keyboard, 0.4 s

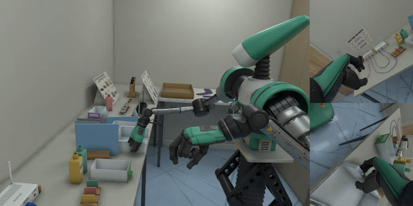R -96 676 1323, -40 86 32, -5 33 -94, 28, tips 15 25 125, 24 69 125, 6 68 126, -10 40 66, -21 39 60. L 92 346 605, -34 94 2, 94 34 -7, 26, tips 15 -26 125, 23 -67 125, 7 -67 125, -10 -41 66, -22 -39 59. Base. Camera 719, 1 29 96, 100 -4 0

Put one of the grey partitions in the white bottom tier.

R> r29
